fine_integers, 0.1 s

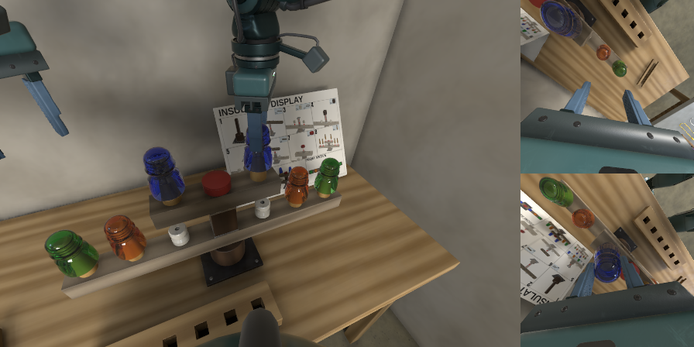R 466 3 325, 0 -1 -100, -99 15 0, 45. L 368 300 382, 0 0 -100, -80 60 0, 59. Base. Head 0 40. Camera 114 0 534, 76 0 -64, 0 -100 0
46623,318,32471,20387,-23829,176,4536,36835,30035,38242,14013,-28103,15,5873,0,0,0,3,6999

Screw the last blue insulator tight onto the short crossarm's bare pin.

46607,316,32472,20771,-23543,222,5636,36835,30034,38240,14014,-28103,17,5873,2,1,-1,32,7017
